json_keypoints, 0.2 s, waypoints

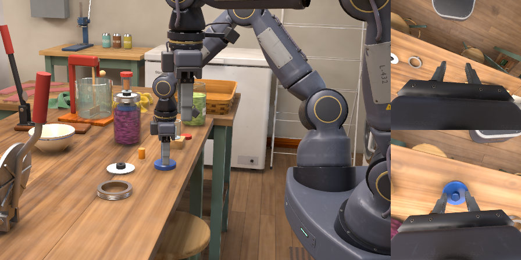R 467 -382 30, 0 0 -100, -4 100 0, 44. L 450 75 299, 0 -1 -100, -4 100 -1, 47. Base. Camera 526 948 530, -11 -95 -29, -99 10 3
{"right": {"points": [466.2, -381.2, 149.9, 468.0, -413.6, 30.0, 465.4, -349.5, 29.7]}, "left": {"points": [450.6, 76.0, 418.9, 448.9, 108.8, 298.8, 451.3, 41.9, 299.1]}, "base": [0.0, 0.0, 0.000]}

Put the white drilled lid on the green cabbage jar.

{"right": {"points": [465.9, -381.4, 149.8, 467.6, -409.9, 29.9, 465.3, -353.8, 29.7]}, "left": {"points": [450.6, 75.9, 418.9, 449.0, 108.6, 298.7, 451.4, 41.7, 299.1]}}
